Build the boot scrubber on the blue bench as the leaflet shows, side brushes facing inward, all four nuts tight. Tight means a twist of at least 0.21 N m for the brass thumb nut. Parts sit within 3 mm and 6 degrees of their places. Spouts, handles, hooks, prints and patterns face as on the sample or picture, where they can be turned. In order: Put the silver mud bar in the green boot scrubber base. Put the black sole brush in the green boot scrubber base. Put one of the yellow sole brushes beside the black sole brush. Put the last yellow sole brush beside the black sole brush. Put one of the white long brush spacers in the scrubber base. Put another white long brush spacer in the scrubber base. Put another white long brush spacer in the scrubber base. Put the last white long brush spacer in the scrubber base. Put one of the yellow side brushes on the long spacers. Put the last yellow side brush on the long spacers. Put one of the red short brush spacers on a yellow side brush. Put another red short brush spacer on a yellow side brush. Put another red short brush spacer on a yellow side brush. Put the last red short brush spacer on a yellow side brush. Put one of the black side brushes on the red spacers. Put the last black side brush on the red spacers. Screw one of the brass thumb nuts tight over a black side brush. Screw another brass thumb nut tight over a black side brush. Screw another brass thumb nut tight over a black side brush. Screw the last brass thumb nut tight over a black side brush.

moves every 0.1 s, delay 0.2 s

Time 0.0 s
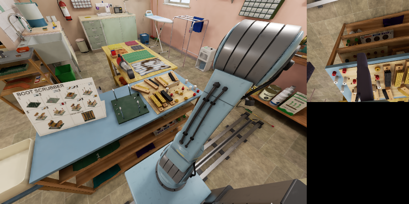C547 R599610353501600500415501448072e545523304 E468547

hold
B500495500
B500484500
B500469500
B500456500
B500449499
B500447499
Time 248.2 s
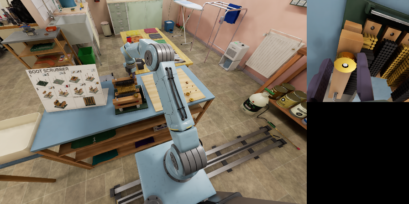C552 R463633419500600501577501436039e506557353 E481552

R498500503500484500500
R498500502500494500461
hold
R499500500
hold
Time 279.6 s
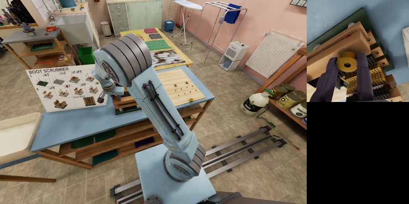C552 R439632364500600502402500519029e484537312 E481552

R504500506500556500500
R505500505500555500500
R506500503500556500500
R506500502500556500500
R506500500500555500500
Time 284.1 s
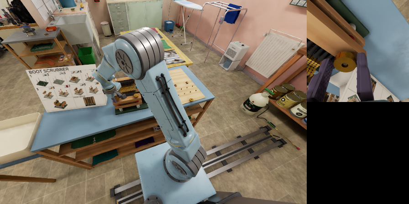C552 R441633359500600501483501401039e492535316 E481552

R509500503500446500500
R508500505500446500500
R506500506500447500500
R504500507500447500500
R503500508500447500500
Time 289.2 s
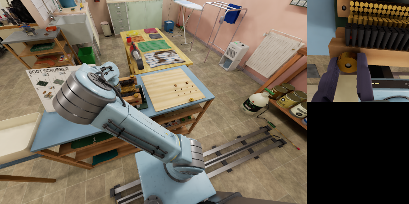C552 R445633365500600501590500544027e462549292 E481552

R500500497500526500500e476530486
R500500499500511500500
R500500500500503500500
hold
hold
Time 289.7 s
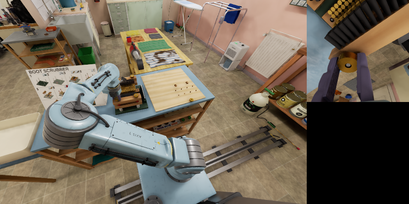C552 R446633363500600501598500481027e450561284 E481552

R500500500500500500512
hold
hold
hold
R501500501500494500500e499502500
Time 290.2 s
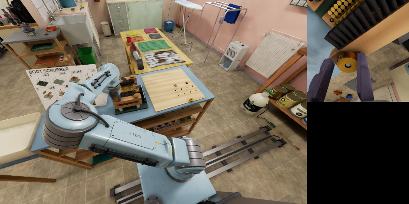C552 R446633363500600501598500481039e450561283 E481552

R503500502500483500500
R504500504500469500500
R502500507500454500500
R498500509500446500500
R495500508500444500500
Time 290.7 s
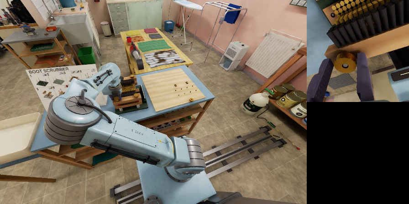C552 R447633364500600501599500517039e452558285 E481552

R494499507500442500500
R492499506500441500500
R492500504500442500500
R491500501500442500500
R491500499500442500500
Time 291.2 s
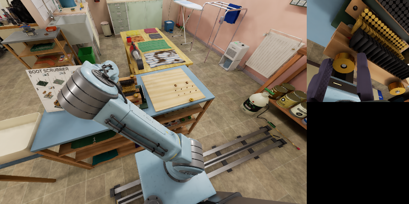C552 R444633368500600501531499595039e463548296 E481552

R491500498500443500500
R491499496500443500500e512493510
R493500494500443500500
R495500492500442500500
R497500491500443500500
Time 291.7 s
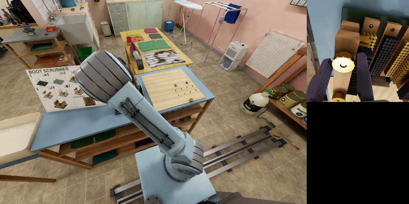C552 R439633367500600501429499570039e472542303 E481552

R498500490500441500500
R500500491500443499500
R502500492500442499500
R504500491500442500500
R506500492500442500500
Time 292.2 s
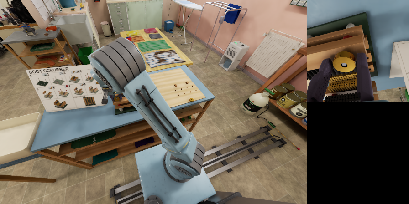C552 R438633363500600501402500479039e481538309 E481552

R508500494500443500500
R509500496500443500500e515494507
R509500498500444500500
R508500500500445500500
R509500503500445500500
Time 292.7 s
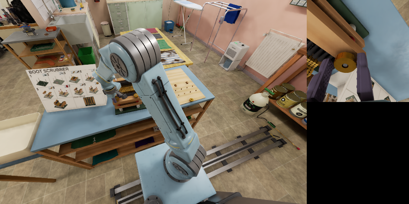C552 R442633359500600501485501401039e489535314 E481552

R509500503500446500500
R507500505500446500500
R506500507500447500500
R504500508500447500500
R503500508500448500500
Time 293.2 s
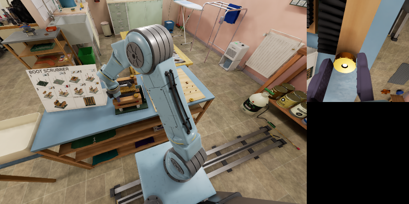C552 R446633361500600501578501437039e498534320 E481552

R501500508500447500500e508504513
R500500508500448500500
R498500507500454500500
R497500506500463500500
R496500502500476499500
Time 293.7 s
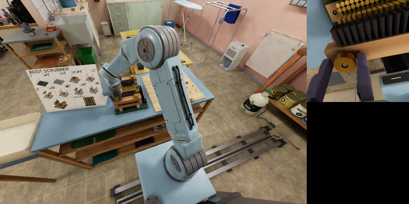C552 R447633365500600502598500521039e503536328 E481552

R496500499500491499461
R497500498
hold
hold
hold
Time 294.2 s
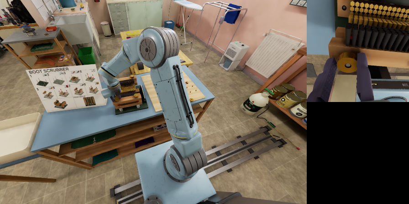C552 R445633366500600502583499556033e504538331 E481552

hold
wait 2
R501500499500512500500
R502500497500526501500
R501500495500540501500
R501500494500550500500
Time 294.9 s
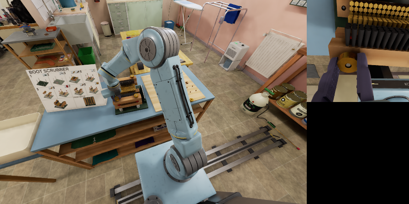C552 R445633366500600502587499550027e504538331 E481552

R500500494500554500500
R498500494500555501500
R497500494500555501500
R496500495500555501500
R494500496500555500500
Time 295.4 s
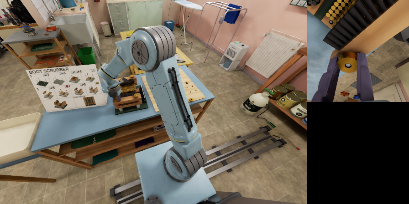C552 R445633363500600501593500462027e499535324 E481552

R494500497500555500500e485500485
R493500499500555501500
R493500500500555500500
R492500502500556500500
R493500503501558500500
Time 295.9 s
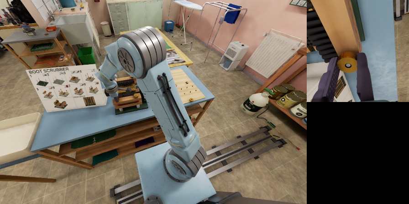C552 R443633361500600501524501403027e492535317 E481552

R493500505501558500500
R494500506500558500500
R496500507500558500500
R497500508501558500500e482507488
R499500508500557500500
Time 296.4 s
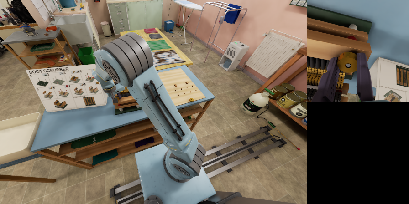C552 R440633362500600501419500442027e484537311 E481552

R500500508500558500500
R502500508500558500500
R504500508500558500500
R505500506500558500500
R506500505500558500500
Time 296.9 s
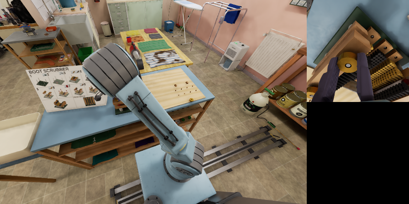C552 R439633365499600501411499546027e476540305 E481552

R507500504500559499500e481511485
R508500502500559500500e480513484
R507500500500557500500
R507500499500557500500
R507500497500557500500
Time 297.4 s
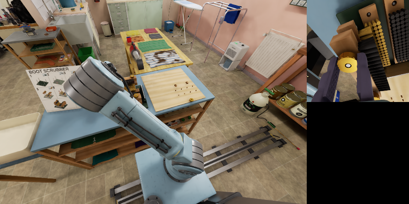C552 R442633367499600501502499600027e467545298 E481552

R506500496500558500500
R505500495500557500500
R503500494499558500500
R502500494500551500500
R501500495500540500500e479527486
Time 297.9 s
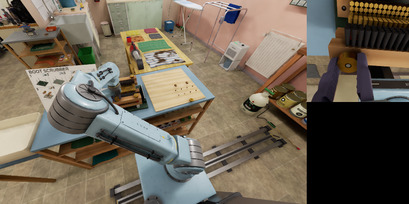C552 R445633365500600501590500544027e456554288 E481552

R500500497500525500500e482525490
R500500499500510500500
hold
hold
R500500500500500500512
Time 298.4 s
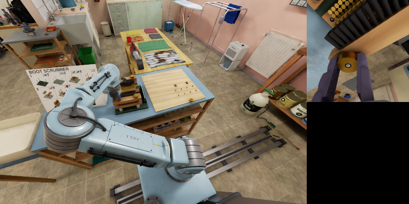C552 R446634363500600501599500483027e447566282 E481552

hold
hold
hold
R501500501500493500500
R504500502500482500500
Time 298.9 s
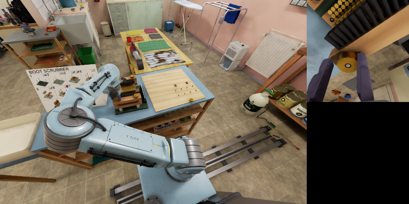C552 R446634363500600501598500483039e447566282 E481552

R504500505500467500500
R501500507500453500500
R498500509500444500500
R495500508500442500500
R493500506500443500500
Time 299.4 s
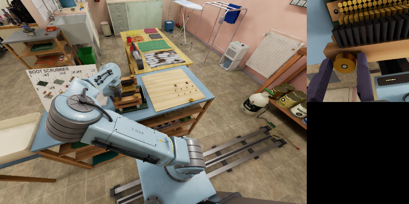C552 R447634366500600500591500540039e453559287 E481552

R492499505500443500500
R492499504500442500500
R491500502500442500500
R490500499500442500500
R491500497500442500500
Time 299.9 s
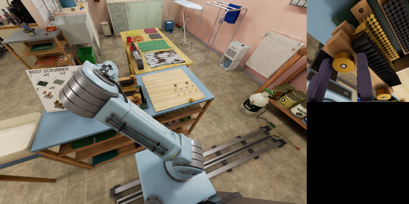C552 R443634369500600501506499600039e463548297 E481552

R492499495500442500500e514491510
R493499494500443500500e513492508
R495500492500443500500
R497500491500444500500
R499500490500442500500
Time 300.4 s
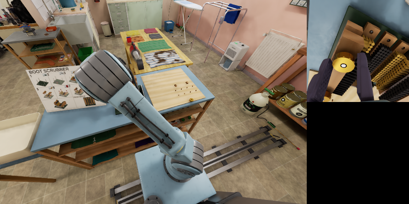C552 R438633366500600501413499550039e472542303 E481552

R501500491500441500500
R503500491500441500500
R504500491500443500500
R506500493500444500500
R508500495500442500500
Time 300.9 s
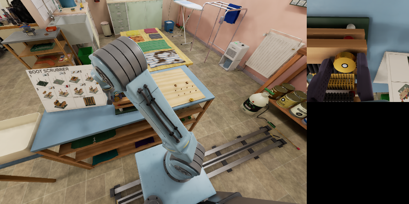C552 R438633361499600501417500444039e482537309 E481552

R509500497500442500500e515495508
R509500498500444500500
R508500500500445500500
R509500503500444500500
R508500504500445500500
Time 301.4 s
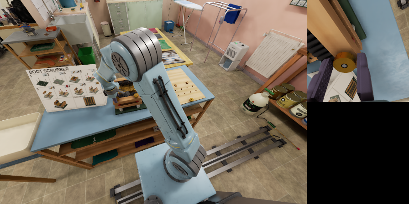C552 R443634359500600501510501400039e490534314 E481552

R507500505500445500500
R506500507500445500500
R504500508500446500500
R503500508500448500500e509503512
R501500508500448500500
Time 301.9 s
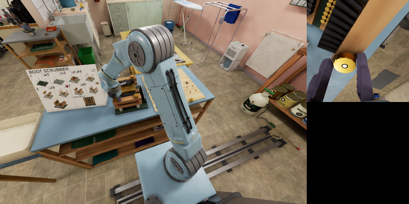C552 R446634362500600501591500459039e498534322 E481552

R499500508500448500500
R498500507500456500500
R496500504500466500500
R496501501499481500500e504505510
R497501499499493500461e504504508
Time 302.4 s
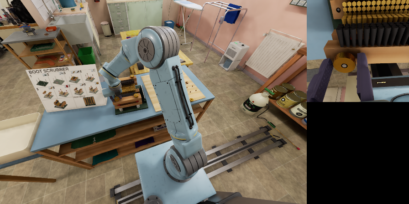C552 R446633366500600502588499548039e503537329 E481552

R498500499500499500500
hold
hold
hold
hold
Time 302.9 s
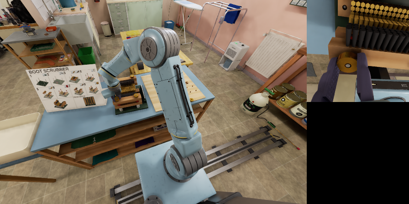C552 R445634366500600501582500557027e504538332 E481552

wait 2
R501500499500512500500
R501500498500526500500
R501500496500539500500
R501500495500548500500
R500500494500554500500
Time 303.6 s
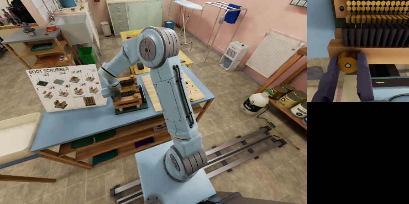C552 R445634365500600501591500540027e503537331 E481552

R499500494500555500500
R497500495500554500500
R496500495500556500500
R495500496500555500500
R494500497500555500500
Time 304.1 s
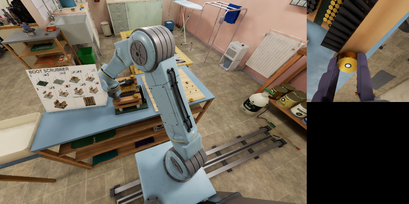C552 R445634362500600501584501446027e498535323 E481552

R493500499500555500500
R493500500500556500500
R493500502500556500500
R493500503500557500500
R494500504500558500500
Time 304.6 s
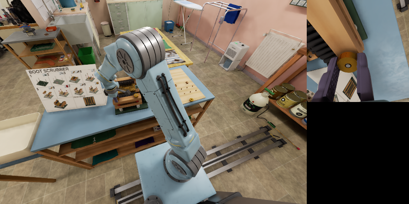C552 R442634361500600501505501400027e492535316 E481552

R495500506500557500500e482505488
R496500507500559500500
R497500507500558500500
R499500508500559500500
R501500508500557500500
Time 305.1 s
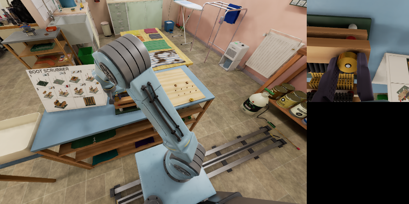C552 R439634362500600501409500459027e483537310 E481552

R502500508500558500500
R504500507500558500500
R505500506500557500500
R506500505500558500500
R507500503500558500500e482510486
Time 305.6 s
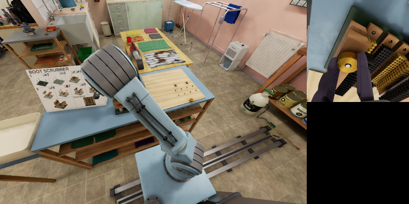C552 R440634366500600501423499564027e475541305 E481552

R507500502500558500500e481511484
R507500500500557500500e482512485
R507500499500558500500
R506500497500558500500
R506500496500559500500
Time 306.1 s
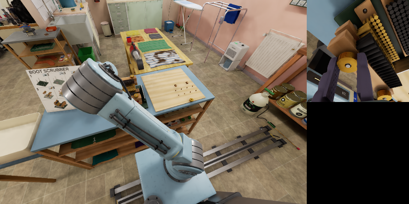C552 R443634367500600501523499597027e465546297 E481552

R504500495500559500500
R503500494500558500500
R502500495500553500500
R501500496500541500500e476532485
R500500498500527500500e477533487
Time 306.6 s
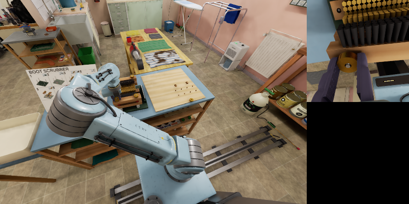C552 R445634365500600501594500534027e455556287 E481552

R500500499500513500500
hold
hold
R500500501500499499512
hold
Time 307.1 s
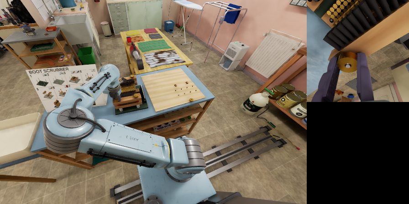C552 R446634363500600500598501479027e447567282 E481552

hold
hold
R501500501500494500500
R503500502500484500500
R504500504500470500500
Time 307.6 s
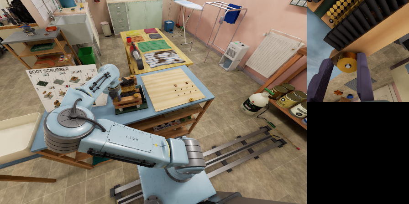C552 R446634363500600500598500480039e447567282 E481552

R502500506500456500500
R499500508500448500500
R496500508500446500500
R494500507500445501500
R493499506500444501500
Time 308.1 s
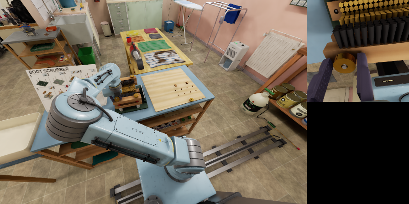C552 R447634366500600501590499543039e454557288 E481552

R493499504500445500500
R491500502500444499500
R491500501500445500500
R492500499500446500500
R492499496500446500500
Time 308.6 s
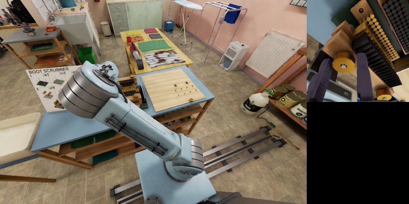C552 R443634368500600501506499600039e464548297 E481552

R492500494500445500500e512492509
R494500494500444500500
R495500493500445500500
R497500492500446500500
R499500491500446500500
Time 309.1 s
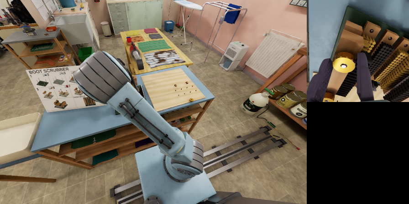C552 R438634367500600501416499555039e472542304 E481552

R501500491500445499500
R503500491500444500500
R505500492500446500500
R506499493500446500500
R507500494500445500500e514495507
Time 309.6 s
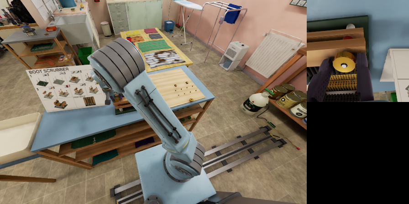C552 R438634362500600501411500454039e481538309 E481552

R508500497500445500500
R509500498500445500500
R509500500500444500500
R507500502500451500500
R505500503500462500500
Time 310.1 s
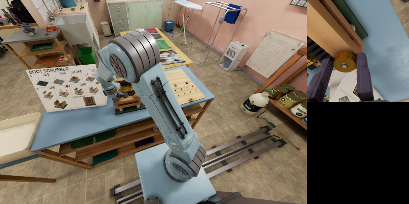C552 R442634359500600501497501400039e490535314 E481552

R503500504500474500500
R500500504500488500500
R499500503500497500461
hold
hold
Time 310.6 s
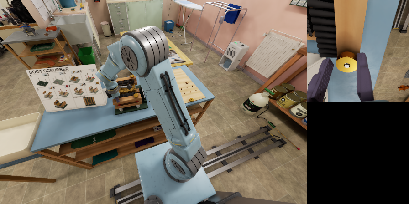C552 R444634361500600501555501417039e495534319 E481552

hold
hold
hold
hold
hold
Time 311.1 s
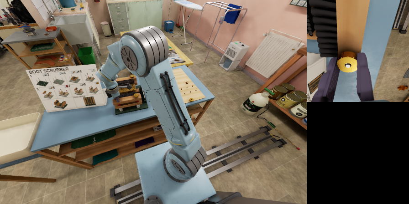C552 R444634361500600501555501417027e495535319 E481552

R498500500500512500500
R497500499500525500500
R495500499500539500500
R494500500500549500500
R494500501500553500500e484502487
R494500502500554500500
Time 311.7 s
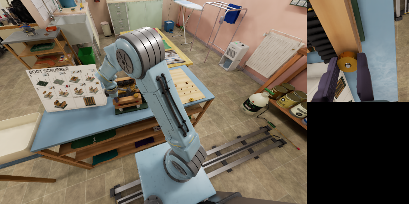C552 R443634361500600501514501401027e492535317 E481552

R494500503500555500500
R495500505500554500500
R496500506500554500500
R497500506500554500500
R498500507500555500500
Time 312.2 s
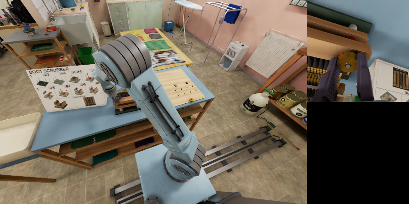C552 R440634361500600501430500429027e484537311 E481552

R499500507500555500500
R500500507500555500500e482509488
R502500507500554500500
R503500507500553500500
R504500506500554500500
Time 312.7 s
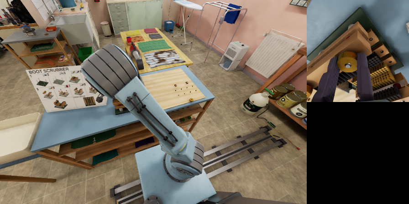C552 R439634365500600501405499532027e476540305 E481552

R505500505500554500500
R506500504500554500500
R506500503500553500500
R506500501500553500500
R506500500500555500500e480515484
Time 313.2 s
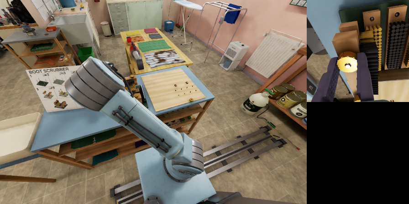C552 R441634367500600501469499595027e468545299 E481552

R506500499500554500500
R505500497500547500500
R503500497500536500500
R502501497500529500500
R502501498500524500500
